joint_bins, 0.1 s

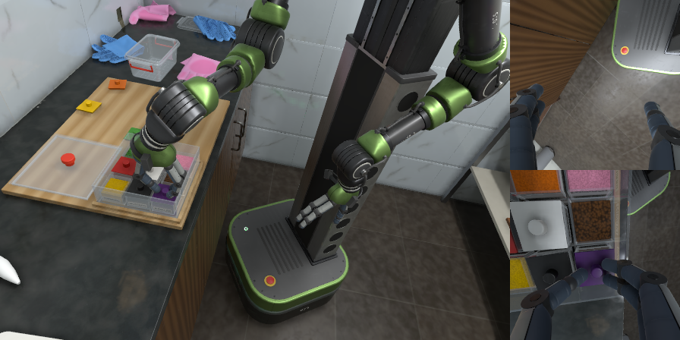R joints -41 26 71 -32 -86 -109, 529 114 941, -9 5 -99, -85 51 11, 18, tips 0 -18 145, 12 17 146, -12 17 146. L joints 2 -50 111 -1 -80 -2, 121 223 787, 38 0 -93, -93 0 -38, 126, tips 0 75 145, 12 -74 147, -12 -74 147. Torso joints 746. Base. Camera 597 633 1537, -35 -61 -71, -91 39 12

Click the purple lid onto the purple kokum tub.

128 128 130 128 126 127 54 128 128 128 128 128 128 128 128 128 128 128 128 128 128 128 255 128 128 128 128 128 128 128 128 128 128 128 128 128
